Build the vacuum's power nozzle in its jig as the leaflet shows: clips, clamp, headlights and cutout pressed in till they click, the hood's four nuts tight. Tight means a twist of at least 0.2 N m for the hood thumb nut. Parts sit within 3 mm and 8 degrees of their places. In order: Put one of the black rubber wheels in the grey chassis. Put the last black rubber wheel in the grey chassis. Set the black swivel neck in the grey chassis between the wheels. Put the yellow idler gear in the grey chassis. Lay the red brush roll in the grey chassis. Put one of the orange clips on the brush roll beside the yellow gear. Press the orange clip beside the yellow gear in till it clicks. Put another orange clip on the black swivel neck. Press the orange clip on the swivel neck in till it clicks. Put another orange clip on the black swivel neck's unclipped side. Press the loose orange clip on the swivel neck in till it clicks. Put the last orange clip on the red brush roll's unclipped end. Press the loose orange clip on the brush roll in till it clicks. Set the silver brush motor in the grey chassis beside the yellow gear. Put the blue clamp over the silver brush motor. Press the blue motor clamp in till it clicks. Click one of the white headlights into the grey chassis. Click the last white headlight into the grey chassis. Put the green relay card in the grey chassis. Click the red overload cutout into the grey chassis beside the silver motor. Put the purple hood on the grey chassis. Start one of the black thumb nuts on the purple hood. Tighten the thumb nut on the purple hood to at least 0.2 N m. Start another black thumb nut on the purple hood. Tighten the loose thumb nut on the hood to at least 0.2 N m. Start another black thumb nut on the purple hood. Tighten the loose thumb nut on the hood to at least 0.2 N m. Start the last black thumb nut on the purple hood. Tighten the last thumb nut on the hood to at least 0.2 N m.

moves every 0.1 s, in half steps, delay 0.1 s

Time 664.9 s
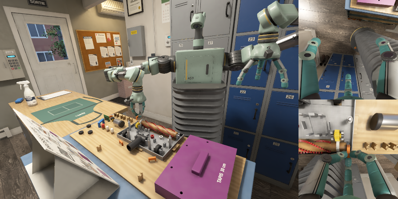C521 R479595437495600503463496593006t500490646i510506646m490506645e434539487 L614543391500600500400500504142t500582647i571459647m429459647e683493399

R501508502
R501510502
R501508502t500506497i493493495m505497497
R503506501t500502499i497498498m502499499
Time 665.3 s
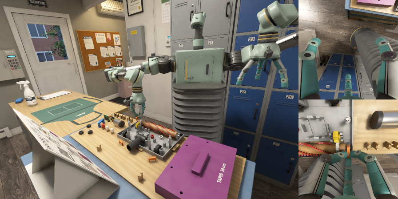C521 R479596437496600501468498595006t500490646i510506646m490506645e434539489 L614543391500600500400500504142t500582647i571459647m429459647e683493399

Rt500499500i501500500m499500500
R503498501t500498500i502501500m498501500
Rt500497500i503502500m497502500
Rt500496500i503502500m496502500
